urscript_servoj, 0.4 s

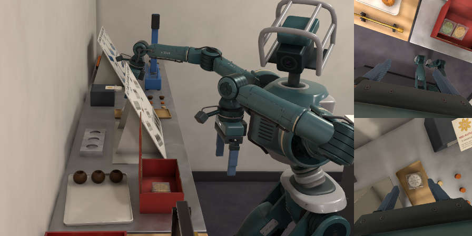R joints 119 66 -122 52 -77 79 -2, 508 -623 982, 23 -6 -97, -27 -96 0, 75. L joints 149 68 -120 120 -60 102 49, 331 299 1076, 2 0 -100, 0 -100 0, 110. Torso joints 327. Base. Camera 697 1471 1633, -18 -92 -34, -98 18 5
servoj([2.0840, 1.1486, -2.1337, 0.9038, -1.3457, 1.3859, -0.0284]) # right
rq_move(81) # right
servoj([2.6034, 1.1887, -2.0942, 2.0979, -1.0503, 1.7747, 0.8623]) # left
rq_move(0) # left
set_torso([0.327])
set_base([0.000, 0.000, 0.0000])

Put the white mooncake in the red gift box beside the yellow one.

servoj([2.0587, 1.1629, -2.1343, 0.9246, -1.3488, 1.3510, -0.0215]) # right
servoj([2.6029, 1.1876, -2.0942, 2.0976, -1.0500, 1.7741, 0.8627]) # left
set_base([0.000, 0.000, 0.0001])
